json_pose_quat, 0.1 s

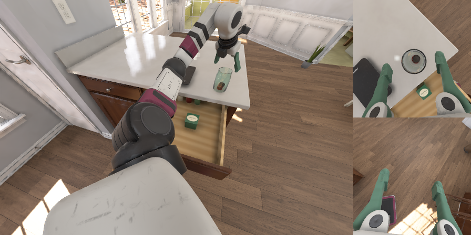R 299 -298 1187, 63 -26 -73, -34 -94 5, 100. L 553 456 1062, 45 13 -88, 27 -96 0, 100. Camera 85 68 1333, 29 57 -77, 89 -46 0
{"right": {"position": [0.299, -0.298, 1.187], "rotation": [0.083, 0.918, -0.151, 0.357], "gripper": 0.100}, "left": {"position": [0.553, 0.456, 1.062], "rotation": [0.033, -0.961, -0.133, -0.241], "gripper": 0.100}}

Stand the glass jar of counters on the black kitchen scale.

{"left": {"position": [0.559, 0.455, 1.039], "rotation": [0.033, -0.961, -0.133, -0.240]}}
